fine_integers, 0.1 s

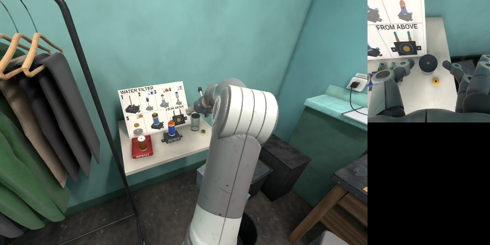R 572 -494 138, 65 -28 -70, -40 -92 0, 71, tips 0 -48 176, 30 122 159, 0 46 178, -30 125 157. Base. Head -41 33. Camera 7 99 601, 63 -54 -55, -65 -76 0
57184,-49399,13830,27050,-5676,11268,7054,0,-4828,17613,3034,12244,15905,0,4556,17797,-3034,12460,15702,0,0,0,-7092,5847

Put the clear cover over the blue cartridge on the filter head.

57479,-49524,13018,27056,-5674,11262,7085,0,-4871,17616,3034,12510,15650,0,4557,17794,-3034,12390,15781,1,0,-4,-7068,5845
